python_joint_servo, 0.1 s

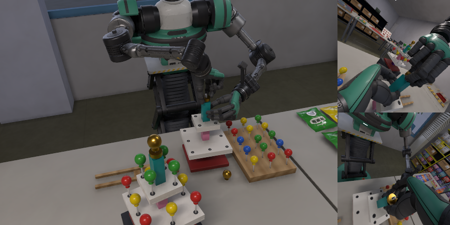R joints 93 14 -79 56 121 -98 -87, 506 -7 280, 0 1 -100, -69 73 1, 33, tips 14 22 125, 24 71 125, 6 71 125, -10 40 66, -21 39 59. L joints 29 42 -40 105 90 -22 39, 507 6 219, -5 -98 -21, -100 5 1, 21, tips 14 -28 124, 23 -63 126, 6 -64 125, -10 -43 56, -22 -42 51. Torso joints 290. Base. Camera 1255 -273 754, -82 15 -56, 21 98 -6
right.servo_j([1.632, 0.248, -1.382, 0.969, 2.113, -1.704, -1.524])
right.gripper.move(0.033)
right.move_thumb(0.014, 0.022, 0.125)
right.move_index(0.024, 0.071, 0.125)
right.move_middle(0.006, 0.071, 0.125)
right.move_ring(-0.010, 0.040, 0.066)
right.move_little(-0.021, 0.039, 0.059)
left.servo_j([0.507, 0.728, -0.706, 1.841, 1.579, -0.381, 0.684])
left.gripper.move(0.021)
left.move_thumb(0.014, -0.028, 0.124)
left.move_index(0.023, -0.063, 0.126)
left.move_middle(0.006, -0.064, 0.125)
left.move_ring(-0.010, -0.043, 0.056)
left.move_little(-0.022, -0.042, 0.051)
torso.move(0.290)
base.move(0.000, 0.000, 0.000)

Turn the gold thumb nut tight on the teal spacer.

right.servo_j([1.633, 0.250, -1.385, 0.976, 2.109, -1.698, -1.514])
right.gripper.move(0.023)
right.move_thumb(0.015, 0.029, 0.125)
right.move_index(0.024, 0.067, 0.125)
right.move_middle(0.007, 0.066, 0.125)
right.move_little(-0.021, 0.039, 0.058)
left.servo_j([0.507, 0.727, -0.706, 1.840, 1.580, -0.381, 0.682])
left.gripper.move(0.006)
left.move_thumb(0.015, -0.049, 0.118)
left.move_index(0.021, -0.048, 0.121)
left.move_middle(0.005, -0.055, 0.121)
left.move_ring(-0.011, -0.042, 0.056)
left.move_little(-0.021, -0.041, 0.051)
